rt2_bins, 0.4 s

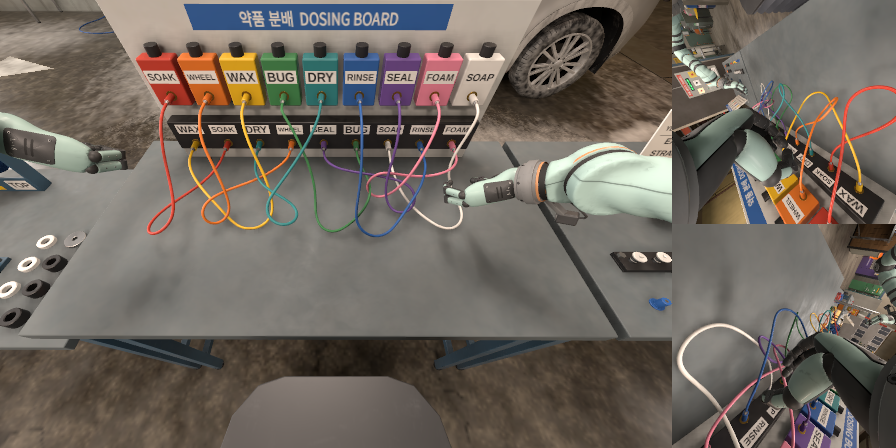R 506 -248 971, 84 3 -55, -22 93 -28, 34, tips 13 11 104, 14 60 95, 1 56 108. L 471 348 1076, 80 1 -59, 18 95 27, 0, tips 14 -31 91, 15 -47 91, 5 -37 62. Base. Head 0 45. Camera 154 0 1329, 59 0 -81, 0 -100 0

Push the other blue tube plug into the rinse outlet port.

0 123 128 129 128 128 128 147 128 128 128 128 128 128 128 128 128 128 128 128 128 128 128 255 128 128 128 128 128 128 128 128 128 128 128 128 128 128
